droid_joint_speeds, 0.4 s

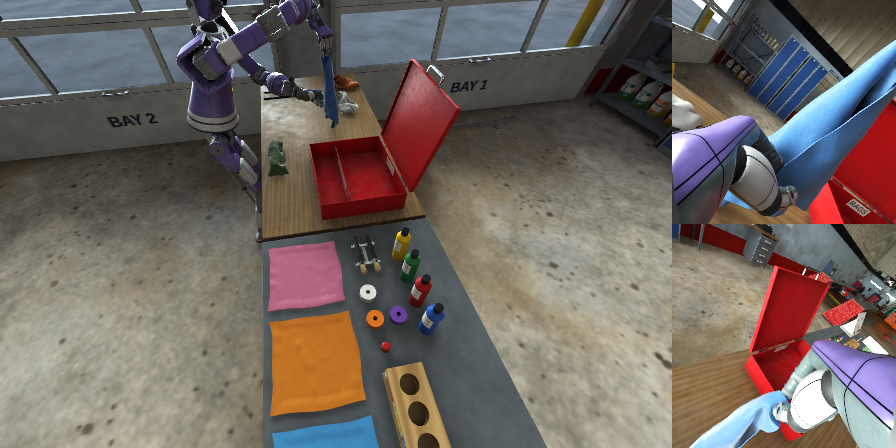R joints 128 17 -98 82 82 -113 117, 513 -92 1258, 0 0 -100, 49 -87 0, 0, tips 16 42 123, 17 53 124, 6 45 63, -10 43 56. L joints 39 26 -60 105 -21 -34 140, 490 -82 1017, 33 -91 -25, -94 -34 0, 2, tips 15 -34 124, 16 -58 125, 6 -44 74, -10 -40 66. Torso joints 520. Base. Camera 312 -1496 1734, 10 64 -76, 98 -18 -2

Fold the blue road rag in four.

[0.00, 0.00, 0.00, 0.00, 0.00, 0.00, 0.00, 1.00, 0.000, 0.000, 0.000, 0.000, 0.000, 0.000, 0.000, 0.000, 0.000, 0.000, 0.000, 0.000, 0.00, 0.00, 0.00, 0.00, 0.00, 0.00, 0.00, 1.00, 0.000, -0.008, 0.001, 0.001, 0.001, 0.000, 0.000, 0.004, 0.000, 0.000, 0.000, -0.004, 0.000, 0.000, 0.000, 0.000]
